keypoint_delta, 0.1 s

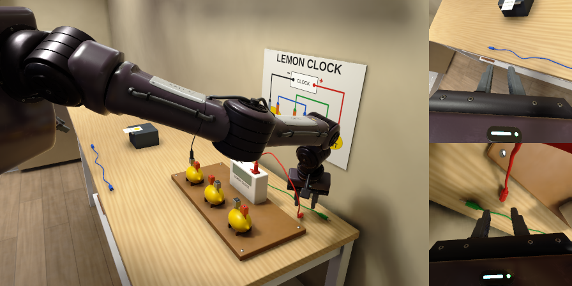R 273 527 771, 10 95 31, -96 0 29, 36. L -546 383 1039, 15 63 76, 65 52 -56, 25. Base. Camera 574, 0 40 92, 100 0 0

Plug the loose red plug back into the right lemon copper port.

R489516489502501498503501501 L500500499 B500500500
